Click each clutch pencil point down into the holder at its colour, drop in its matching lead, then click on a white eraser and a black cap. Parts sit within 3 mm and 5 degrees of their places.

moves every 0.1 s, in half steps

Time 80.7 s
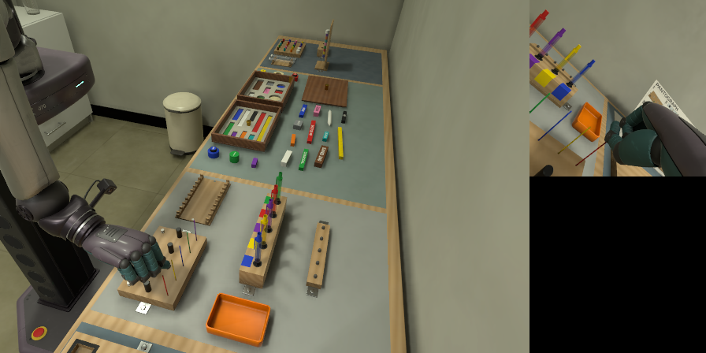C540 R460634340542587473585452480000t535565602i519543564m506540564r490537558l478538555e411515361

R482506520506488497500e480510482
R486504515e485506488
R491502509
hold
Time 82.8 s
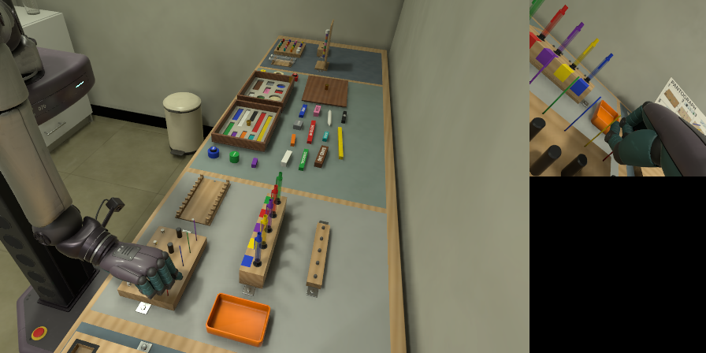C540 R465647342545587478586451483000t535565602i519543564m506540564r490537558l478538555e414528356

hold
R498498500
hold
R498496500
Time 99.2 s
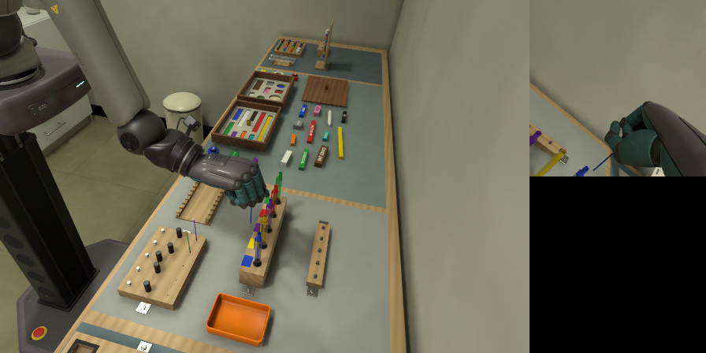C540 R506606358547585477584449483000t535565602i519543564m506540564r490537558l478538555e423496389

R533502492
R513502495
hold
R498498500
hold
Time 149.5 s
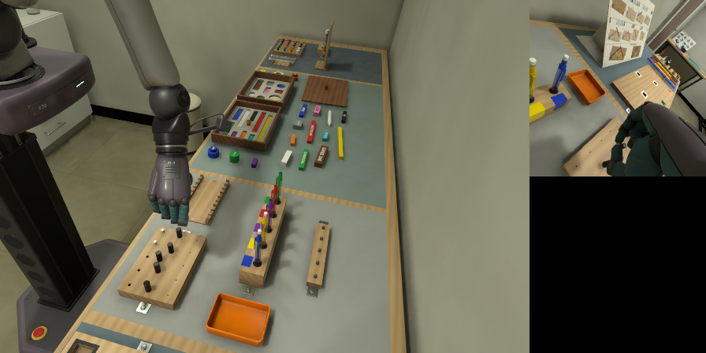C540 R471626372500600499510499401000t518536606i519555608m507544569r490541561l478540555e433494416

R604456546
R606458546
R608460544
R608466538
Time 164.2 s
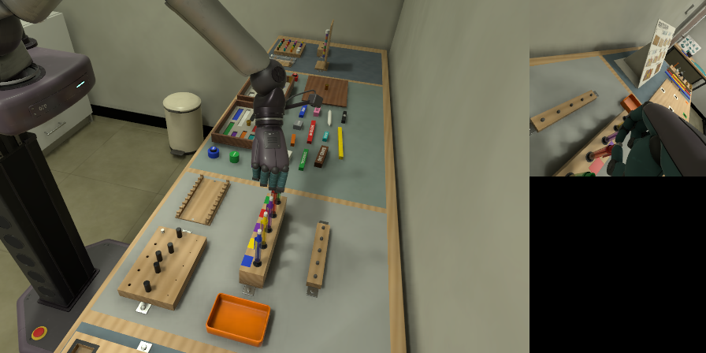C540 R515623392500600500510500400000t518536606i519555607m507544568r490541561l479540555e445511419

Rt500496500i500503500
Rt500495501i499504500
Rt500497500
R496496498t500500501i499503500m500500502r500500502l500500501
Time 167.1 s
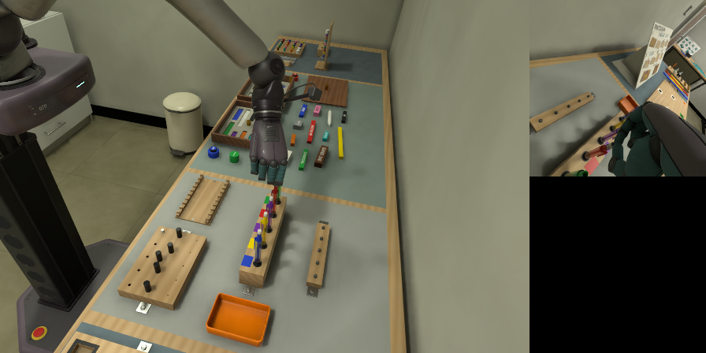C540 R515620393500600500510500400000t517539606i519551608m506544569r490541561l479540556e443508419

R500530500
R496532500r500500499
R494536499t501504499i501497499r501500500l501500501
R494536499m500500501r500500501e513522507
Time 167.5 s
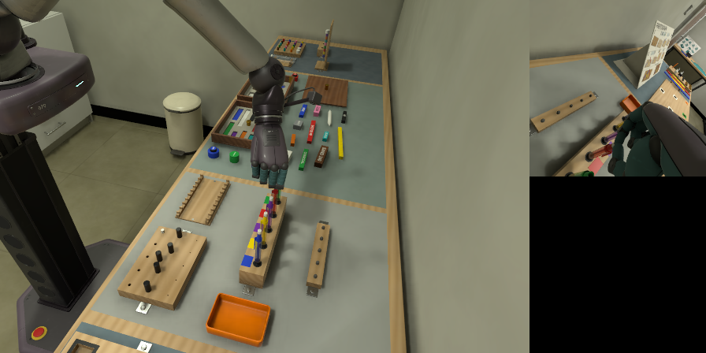C540 R515622393501600500510499400000t517538605i520550605m506544569r490541561l478540555e445510419

hold
hold
hold
hold
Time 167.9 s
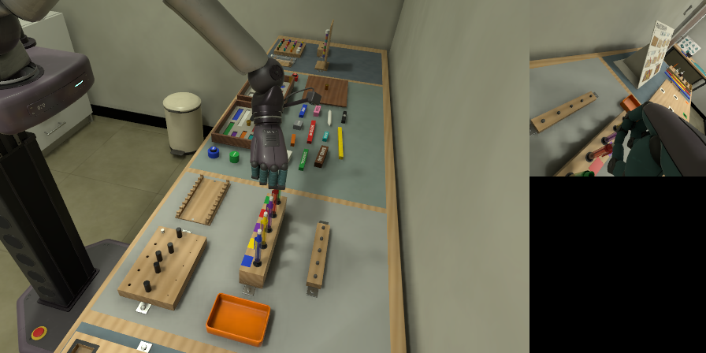C540 R515622393502600499510499400000t518538604i520550604m506544570r490541562l479540556e445510420

R494512499t500504501i500498502m500500501r500500501l500500501
R490492501t500500502i499504503m500500503r500500502l500500502
R465478506t500495502i499510503m500500504r500499503l500499503
R434468511t500492502i499513502r500499503
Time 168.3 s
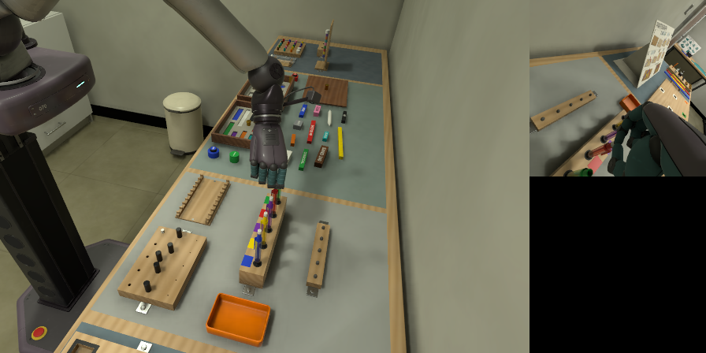C540 R514622393500600500510500400000t518538606i520554607m506543572r490541564l479540558e444508420

R402470511t500494501i498510501m500500502r500500502
R383486507i498504500r500500501e454436519
R378510491
R382526477
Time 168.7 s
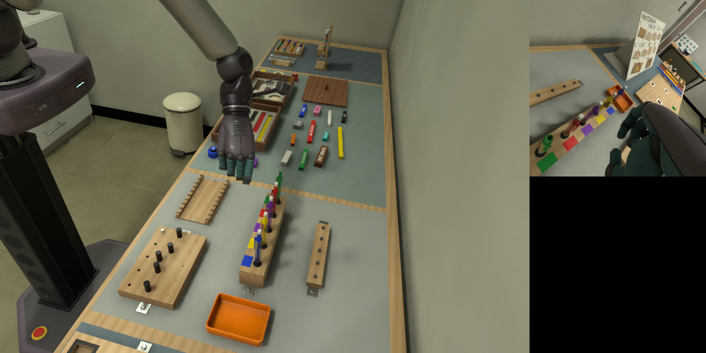C540 R496619395500600500510500401006t518532607i518563608m506543574r490540566l479539559e435497423

R383534465
R383536463
R381536463
R383536463e500498520
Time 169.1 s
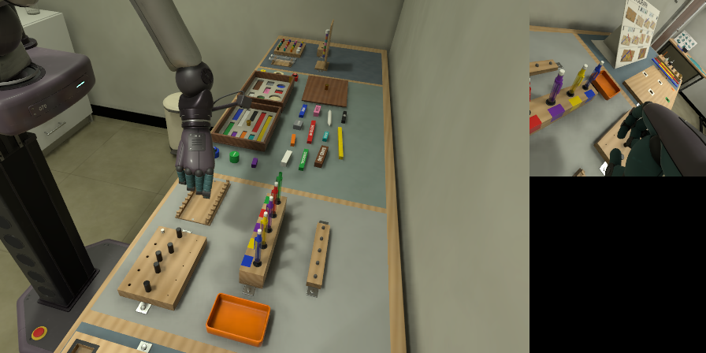C540 R475625389500600500510500401006t518532607i518563608m506543574r490540566l479539559e432493423

R385538463e509508527
R389544466e521522530
R408560476e540546524
R433574485e553566514
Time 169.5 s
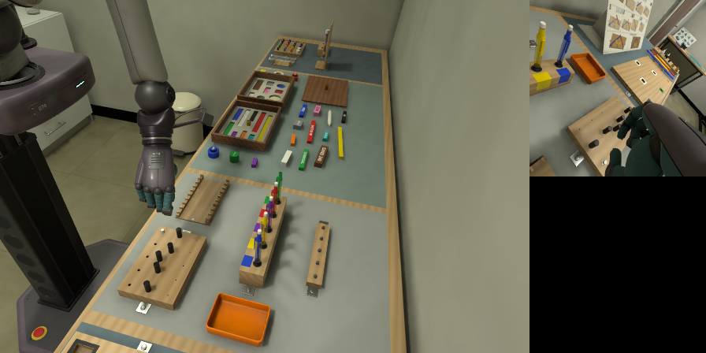C540 R456633383500600500510500401006t518532607i518563608m506543574r490540566l479539559e435497428

R460574496
R478560498
R490536501
hold
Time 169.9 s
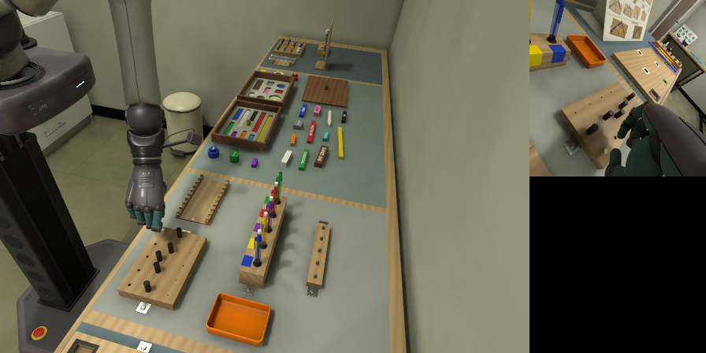C540 R451644382500600500510500401006t518532607i518563608m506543574r490540566l479539559e443507428

hold
hold
R498518498
R498536498
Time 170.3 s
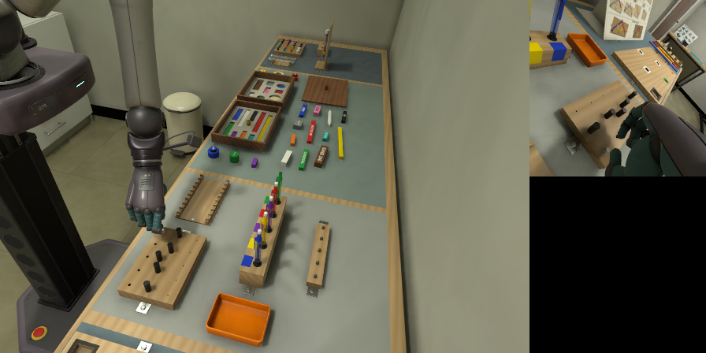C540 R451645382500600500510500401006t518532607i518563608m506543574r490540566l479539559e444508428

R498548498
R498546498
R496532498
hold
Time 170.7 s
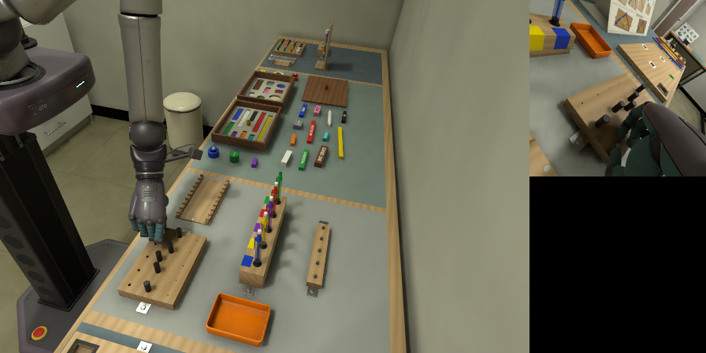C540 R451653382500600500510500400006t518532607i518563608m506543574r490540566l479539559e448515426

hold
hold
hold
Rt500505500i501496501
hold
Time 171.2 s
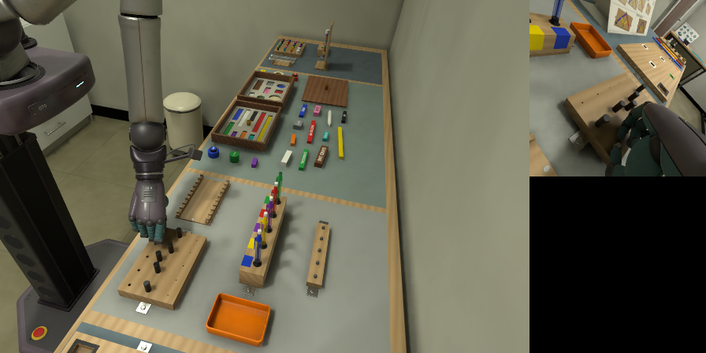C540 R451654382500600500510500400003t518534607i518561608m506543574r490540566l479539559e448516426

Ri501495501
Rt500497500i500495500
Ri500495500
Ri500495500
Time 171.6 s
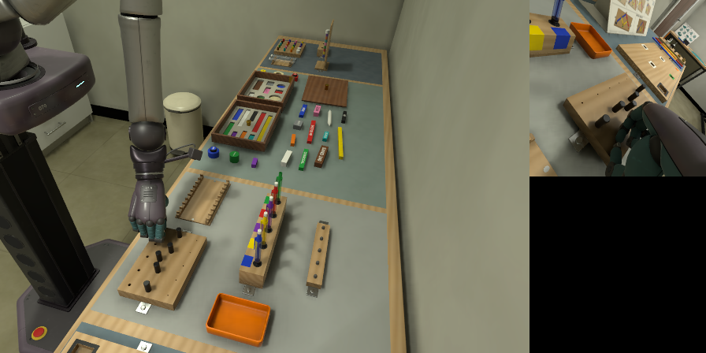C540 R451654382500600500510500400001t518533607i519555608m506543574r490540566l479539559e448516426

Ri501495500
Rt500502499i500499499
Rt500504499i500499499m500500498r500500498l500500499
Ri500499499m500500497r500500497l501500497
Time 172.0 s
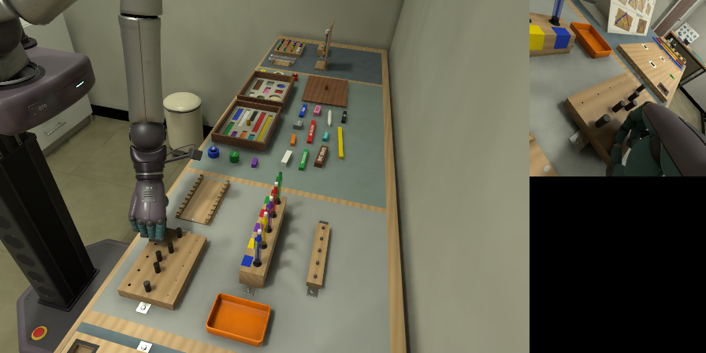C540 R451654382500600500510500400000t518534606i519554607m506543573r490540565l478539559e448516426

R498500500m500500497r500500497
Rm500500497r500500497
Rm500500497r500501498l500501498
hold
hold
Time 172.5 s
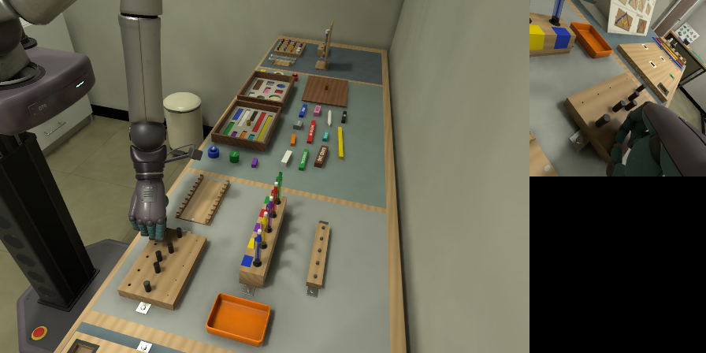C540 R451654382500600500510500400000t518534606i519554607m506544569r490541561l479540555e448516426

R498490500
R500478500
R504460498
R511442495
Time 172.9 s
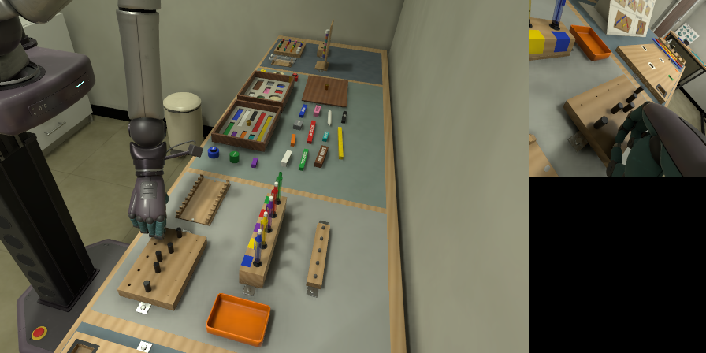C540 R451651382500600500510500401000t517534606i519554607m506543569r490541561l479540555e447513427

R525420497
R540406500
R563410517
R581424531
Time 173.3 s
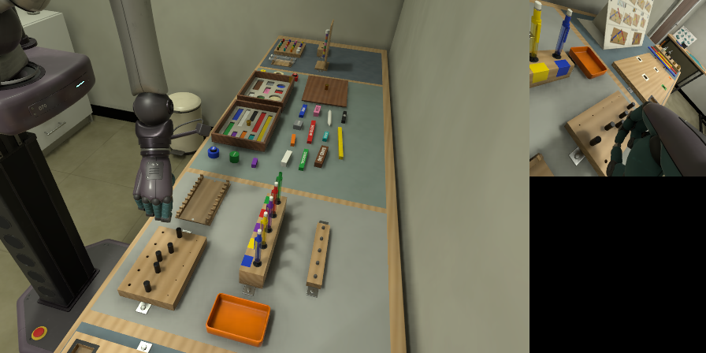C540 R458636383500600500510500400000t517534606i519554607m506543569r490541561l479540555e438500430

R595440547
R603450554
R604456558
R604460558
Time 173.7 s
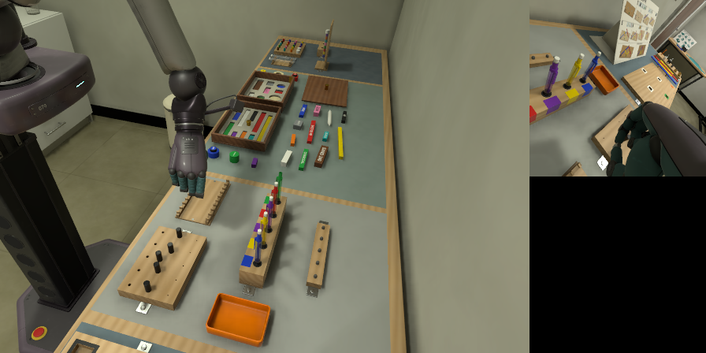C540 R476626392500600500510500400000t517534606i519554607m506543569r490541561l479540555e434495427

R607460556
R607460556
R607460554
R607464550e527532511
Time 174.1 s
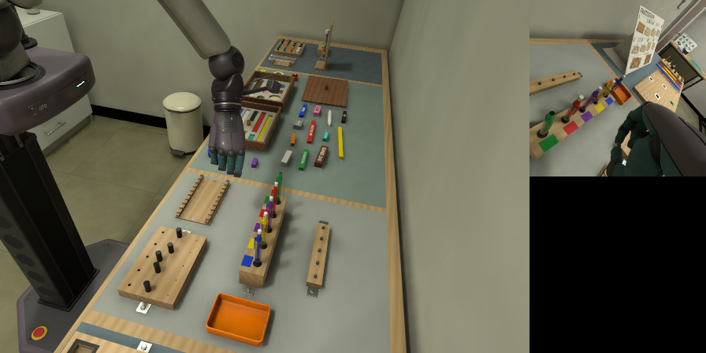C540 R495619402500600500510500400000t517534606i519554607m506543569r490541561l479540555e436497426

R607482532e537548508
R603502511e546562503
R583518493
R560518486
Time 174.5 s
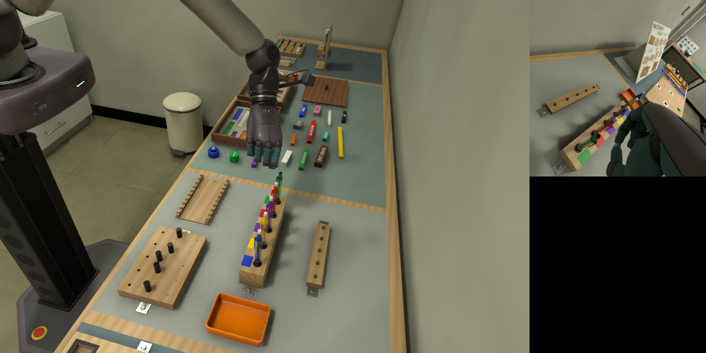C540 R514618405499600500510500400000t517534606i519554607m506543569r490541561l479540555e443507427

R531512489
hold
hold
hold
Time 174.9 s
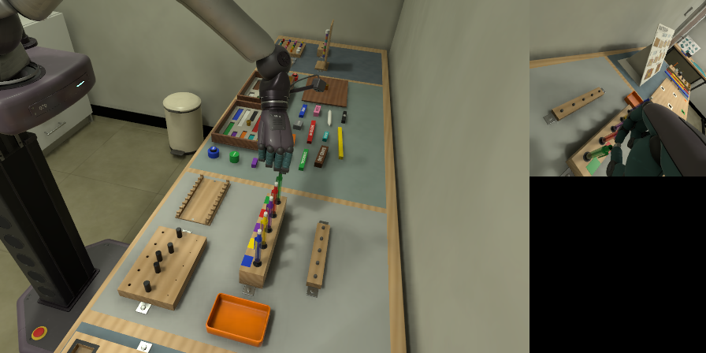C540 R518620404500600500510500400000t517534606i519554607m506543569r490541561l479540555e445510426

R498508498
R500516496
R498520496
R498518496
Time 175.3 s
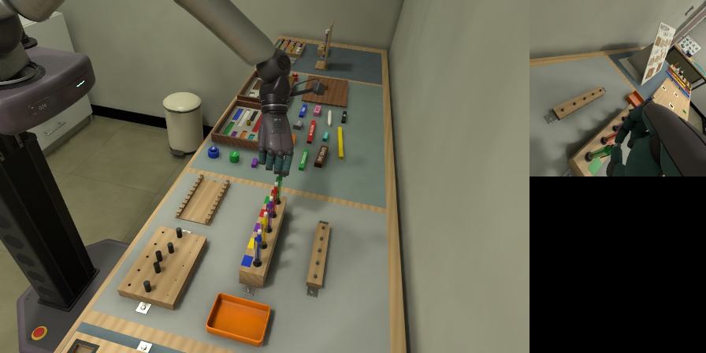C540 R518622404500600500510500400000t517534606i519554607m506543569r490541561l479540555e446512426

hold
hold
Rt500501500i500499500
Rt500499500i500501500
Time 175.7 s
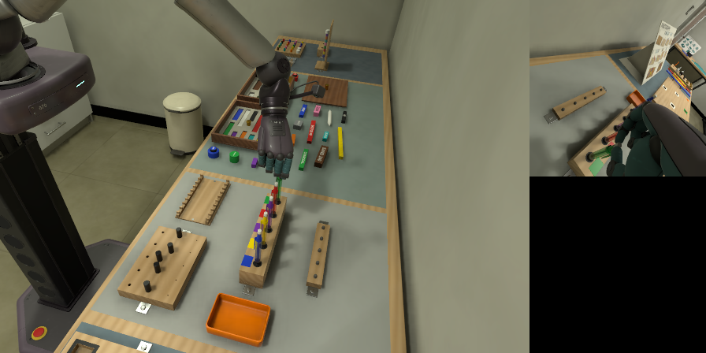C540 R519623404500600500510500400000t517535606i519554607m506543569r490541561l479540555e447513426

Rt500496501i500503500
Rt500495500i499505500
hold
Rt500501500i499505500m500500502r500500502l500500501
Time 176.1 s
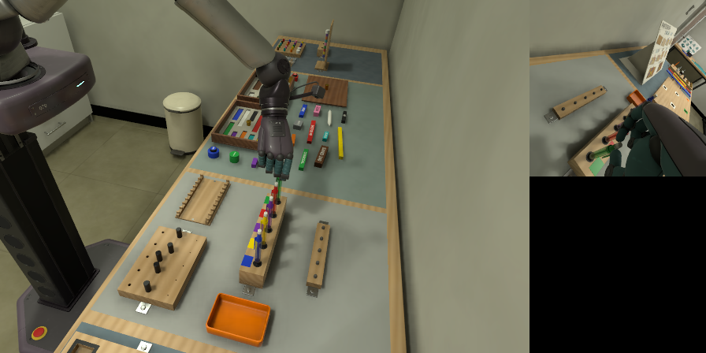C540 R519624404500600500510500400006t517530606i518558607m506543569r490541561l479540555e447513426

Rl500499502
Rm500499503r500500502l500499503
R494488499m500500502r500500502
R492476499m500500502r500500502l500500502
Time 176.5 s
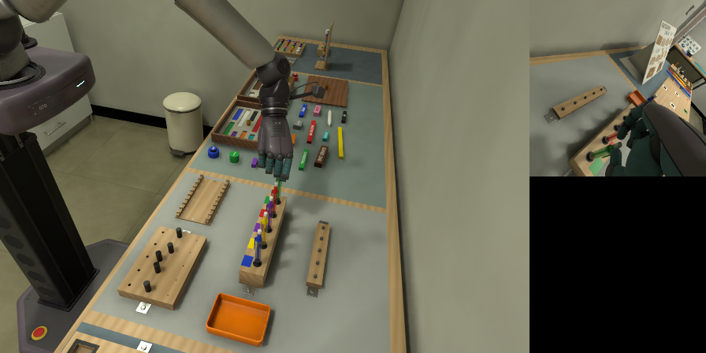C540 R518623404500600500510500400005t517532607i518562607m506543572r490541564l478539558e446513426

R490468501m500500502r500500502
R492470499m500500502l501500501
R494480499
Rm500501501
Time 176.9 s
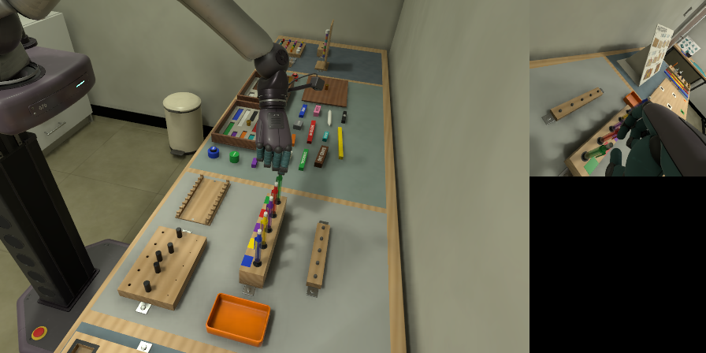C540 R517619404500600500510500400005t517532607i518562607m506543574r490541566l479539559e445509425

hold
Rt500505500i500496501
hold
Ri501495500
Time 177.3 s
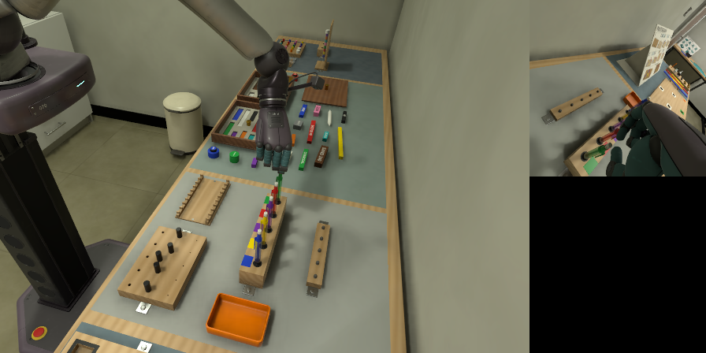C540 R517618404500600500510500400001t517535607i518559608m506544574r490541566l479539559e444509425

Ri501494500
Ri501494500
Rt500501500i500495500
Rt500502500i500497499
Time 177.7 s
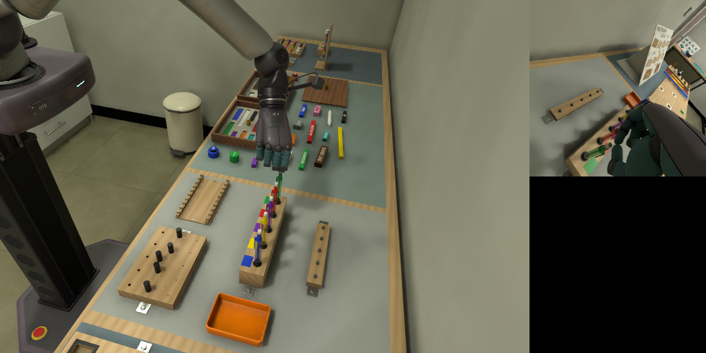C540 R517618404500600500510500400000t517537607i519553608m506544574r490541566l479539559e444509425

Rt500504500
Rt500504500
Rt500500499
Rt501502498i501496498m500500499r500500499l500500499
Rm500500497r500500497l500500498
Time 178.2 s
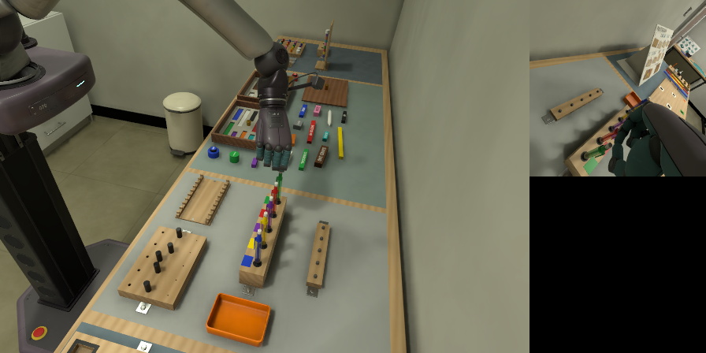C540 R517618404500600500510500400000t517539606i519552608m506544574r490541565l479539559e444509425

Rm500500497l500500497
Rt500502499m500500497r500500497
Ri500498499m500500497l500501498
R500510498r500501498
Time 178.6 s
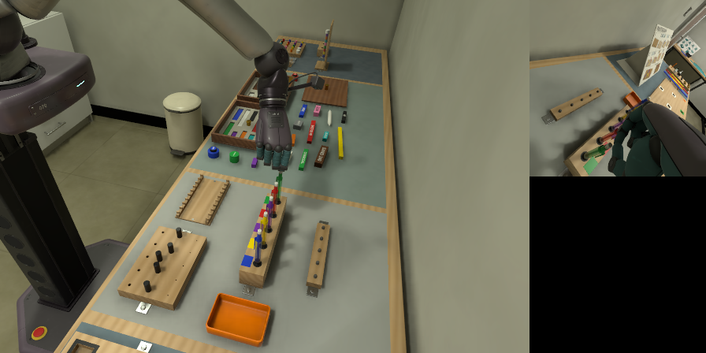C540 R517618404500600500510500400000t518539606i520551608m506544570r490541562l479540556e444509425

R504520500
R502530500m500500499
R500530500
R496532500t501505498i501495498
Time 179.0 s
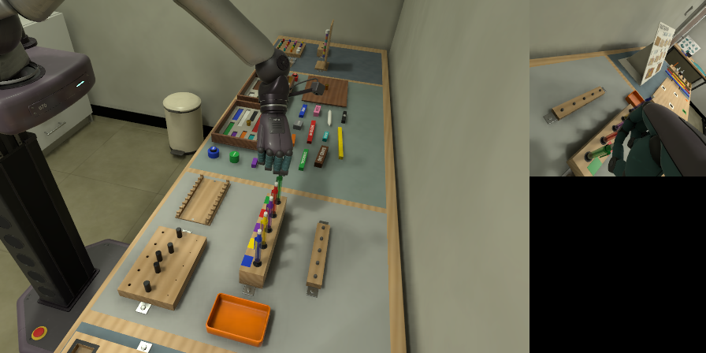C540 R518622404500600500510500400000t517539605i519550607m507544568r490542561l479540555e446512426

R496536500t502512494i502490494
R496536502t503518490i504484490m500500498r499500498l500500498
Ri503484490m500500497r499500497
Ri503484491m500500497l500501498
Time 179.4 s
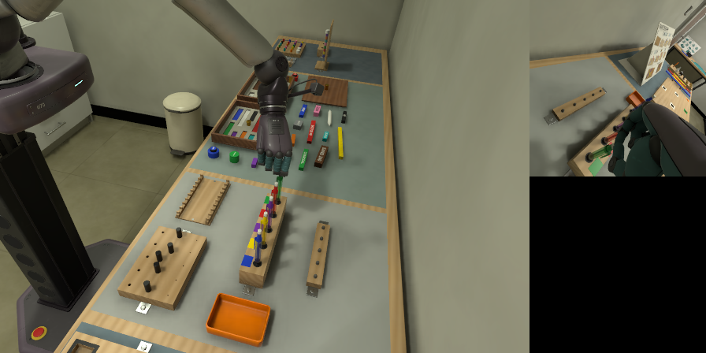C540 R518622404502600499510499400000t518540604i520550605m507544566r490541559l478540553e447512426

Rm500500497r500501498l501501498
hold
hold
R494512501t502516493i502487493m500501500
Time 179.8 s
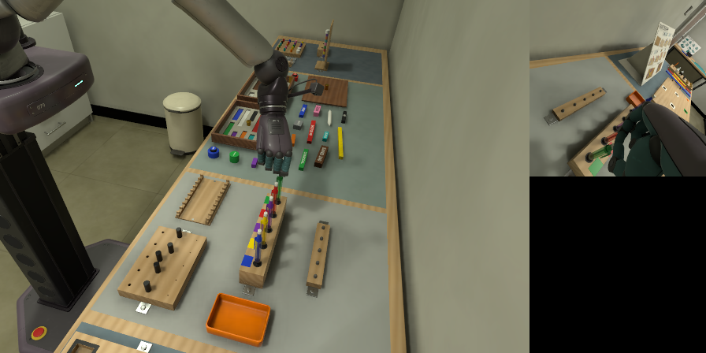C540 R518622404502600499510499400000t518540604i520550605m507544564r490542557l479541552e446512426

R488490503t501506498i500497498m500500502r500500502l500499501e493488505
R461476510t500494503i498510502m500498507r500499504l501498506e477460512
R428466512t500489502i498514502m500499505r500498508l500499505e460436516
R398470497500496500500t500489502m499500507l500499503
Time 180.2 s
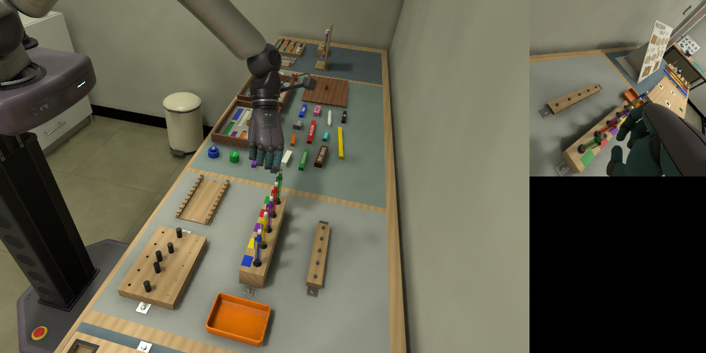C540 R513620406500600500510500401000t518536606i518559607m507543569r490541562l479540556e443507427

R387484469500492500500m499502504r500499503l500500502
R393504434500486500500m500501504r500500502
R407514411500484500500i500501500m500500502r500500501l500500502
R414520400500482500500
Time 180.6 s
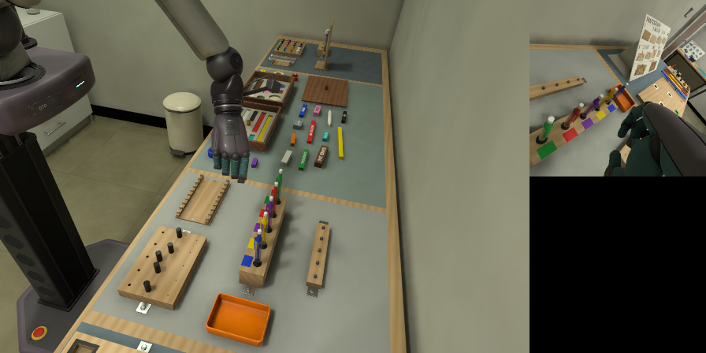C540 R495619397500600500517500401010t518529607i518565608m506544574r490540566l479539558e435496425

R419520396500482500500e483482476
R417522394500480500500e488488483
R419520395500480500500
R420520401500482500500
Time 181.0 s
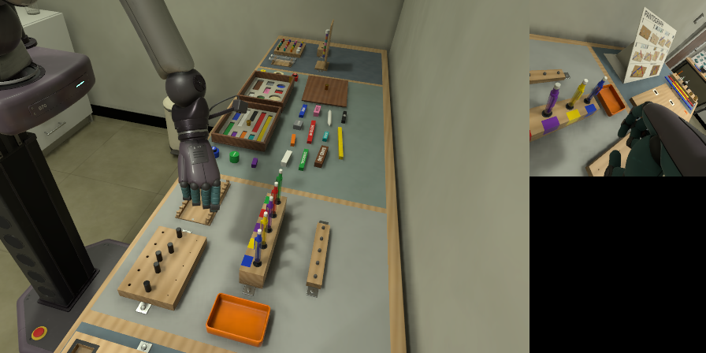C540 R479623376500600500530500405010t518529607i518565608m506543574r490540566l478539559e432493421

R424518405500484500500
R425518409500484502500e498506449
R425518409500484502500e478502403
R426518405500484500500
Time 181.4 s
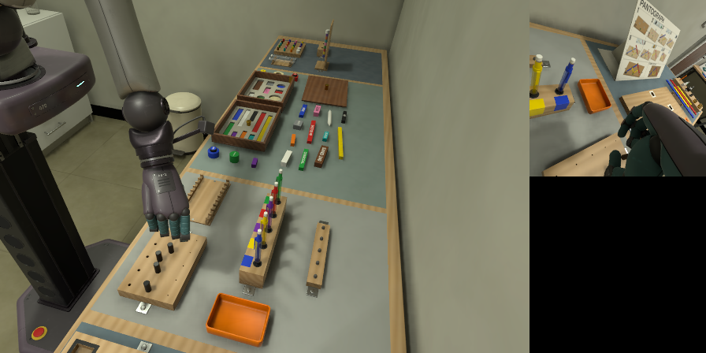C540 R466627360499600500539501408010t518529607i518565608m506543574r490540566l478539559e431494413

R424520403500482498500
R427532412498482498500
R437556433498486500500
R452570459500490500500
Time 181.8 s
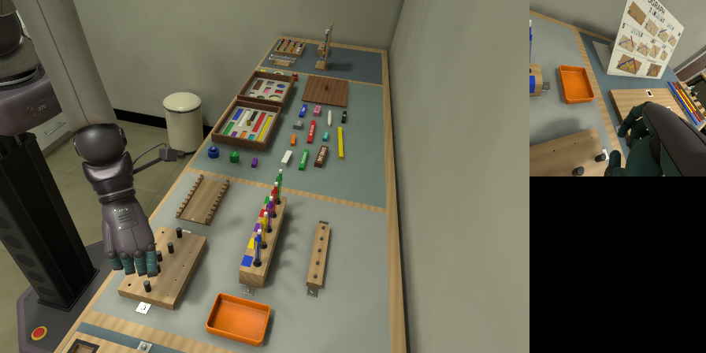C540 R454634345500600500547500412010t518529607i518565608m506543574r490540566l478539559e421496387

R472570483
R482552496
R492528501
hold
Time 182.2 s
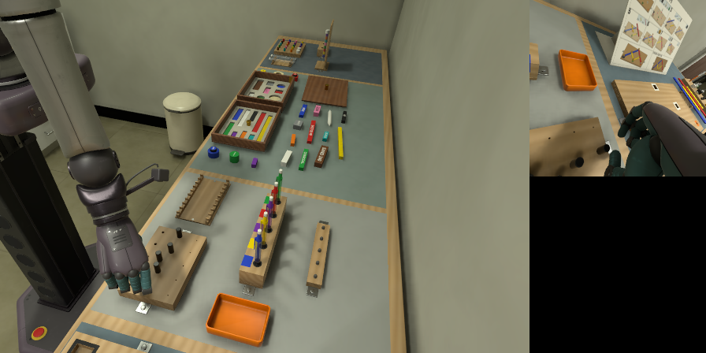C540 R451643344500600500549501413010t518529607i518565608m506543574r490540566l478539559e421504377

hold
hold
R502516504
R505532507
R505544507
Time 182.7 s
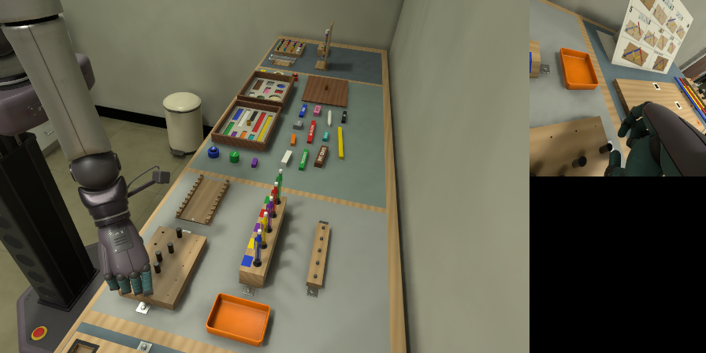C540 R452645345500600500549501413010t518529607i518565608m506543574r490540566l478539559e422507376

R504540504
R500526502
hold
R498502500
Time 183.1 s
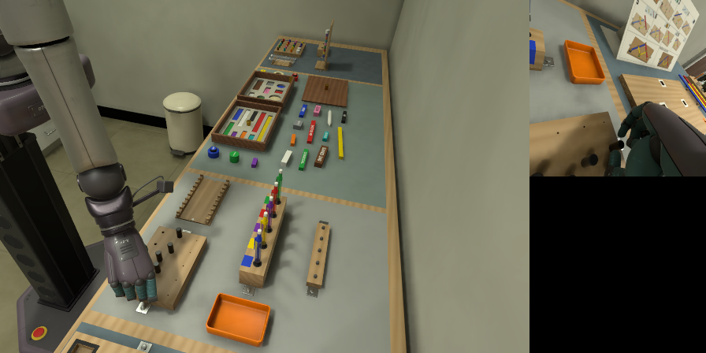C540 R452651345500600500549501413010t518529607i518565608m506543574r490540566l478539559e425512374

Rt500505500i500495500
hold
Ri501495500
Ri501495500
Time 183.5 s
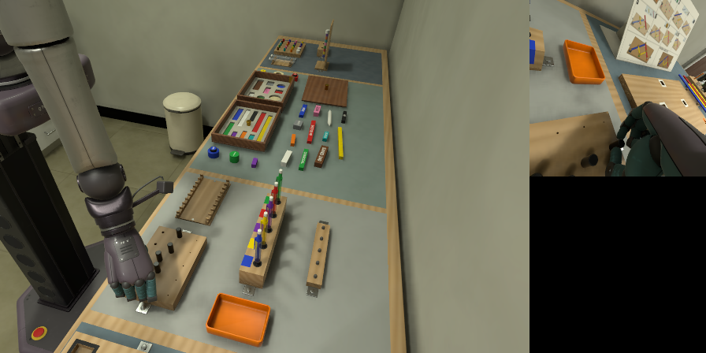C540 R452651345500600500549500413003t518534607i518561608m506543574r490540566l478539559e425512374

Ri501495500
Rt500501500i500495500
Rt500499499i500499499
Rt500501498i500498498m500500497r500500497l501500498
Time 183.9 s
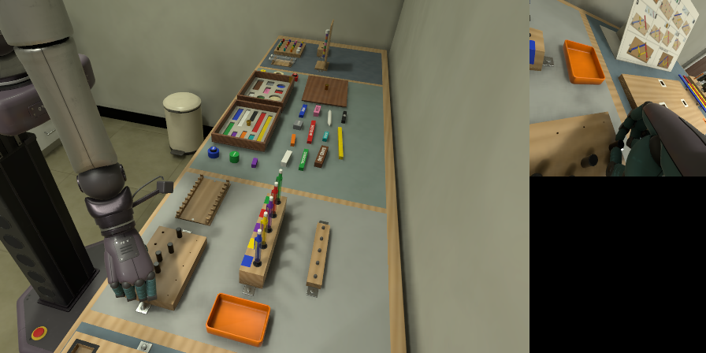C540 R452651345500600500549500413002t517533607i518557609m506543574r490540566l478539559e425512374

Ri500499498
Rt500504499i500497499m500500497r500500497l501500497
Rm500500497r500500497
Rm500500497r500500497l500500498
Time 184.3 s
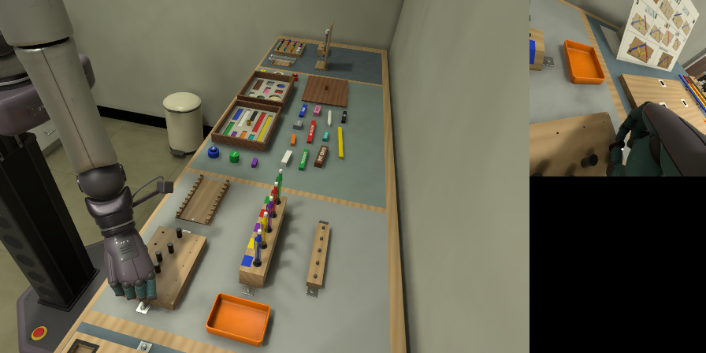C540 R452651345500600500549500413001t517534606i518557608m506543571r490540563l479539556e425512374

Rt501503499m500500497l500501498
Rr500501498
hold
hold
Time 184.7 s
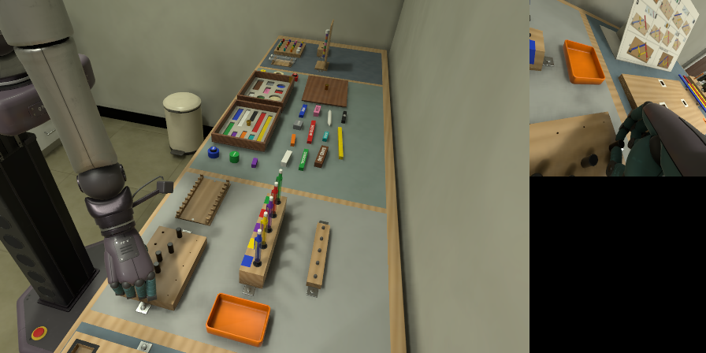C540 R452651345500600500549500413001t518534606i518557608m506543567r490540560l479540554e425512374

Rm500501499r500501499l500500499
R500500502
hold
hold
hold
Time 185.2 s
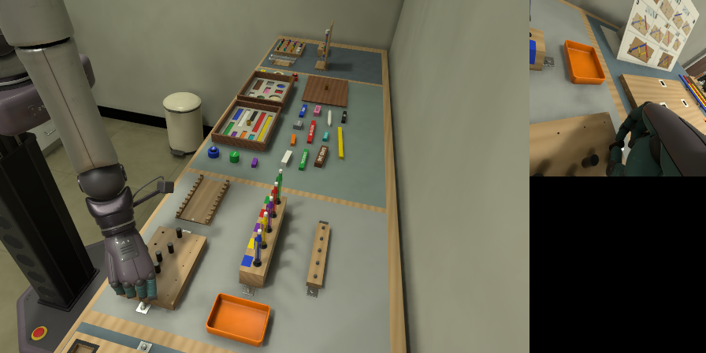C540 R452651345500600500549500413001t518534606i518557608m506544566r490541559l478540553e425512374

R498478502
R500452500
R508420499
R520402498
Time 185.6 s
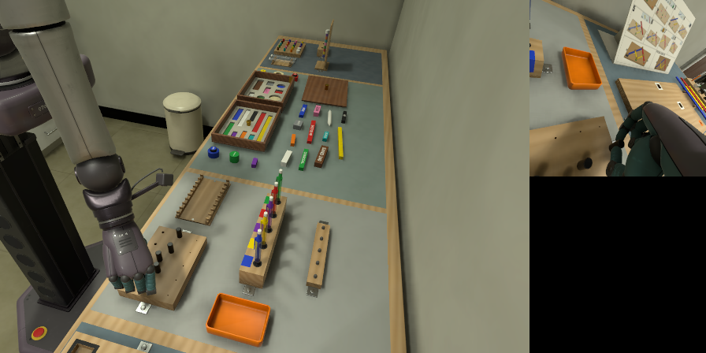C540 R453644345500600500549500413001t518534606i518557608m506544566r490541559l478540553e423506377

R542394503498500500500
R563398513
R583414529496500500500e531456622
R596432543496500498500e549480636
